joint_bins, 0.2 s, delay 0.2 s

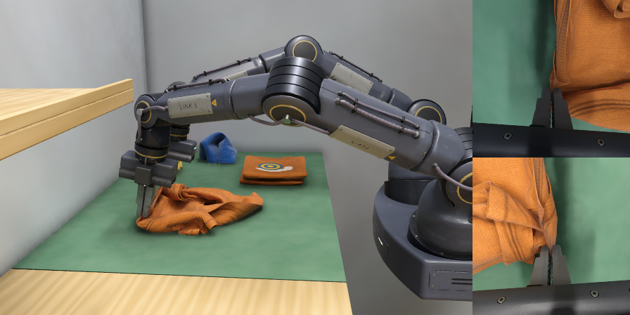R joints -14 63 -1 48 -21 63 -71, 685 -76 820, 20 5 -98, 98 1 21, 3. L joints 2 63 31 51 -50 68 -62, 684 110 821, 21 -6 -98, -98 0 -21, 2. Torso joints 401. Base. Camera 355 1081 1192, 13 -96 -25, -99 -12 -2

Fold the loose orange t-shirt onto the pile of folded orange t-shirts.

128 129 128 126 128 129 128 0 128 129 128 126 128 129 127 4 128 128 128 128
